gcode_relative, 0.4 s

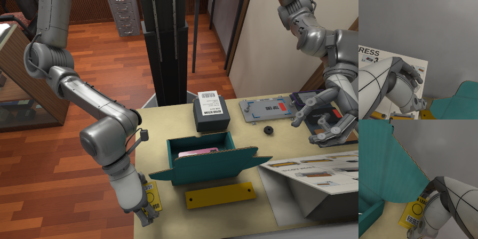R 694 -193 864, 0 17 -98, 100 8 2, 79, tips 11 4 134, 26 100 136, 7 100 135, -11 47 60. L 665 223 1037, 22 -77 -60, -97 -17 -15, 36, tips 14 -24 134, 26 -76 135, 7 -77 135, -11 -44 71. Base. Camera 810 -116 1423, -54 10 -84, 22 98 -2

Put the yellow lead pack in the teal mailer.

T1 G91 G1 X-21.7 Y-11.1 Z14.1 A-0.6 B2.3 C-8.5 S65.0
